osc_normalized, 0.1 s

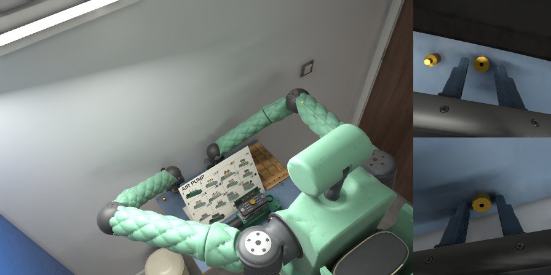R 806 -2 25, 21 -3 -98, 14 99 0, 38. L 809 259 52, 27 0 -96, 0 -100 0, 38. Base. Camera -205 496 1636, 58 -28 -76, -53 -84 -10

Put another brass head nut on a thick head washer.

[0.002, -0.001, -0.006, -0.001, 0.001, 0.007, 0.30, 0.002, 0.000, 0.000, 0.000, 0.000, 0.000, 0.31, 0.000, 0.000, 0.000]
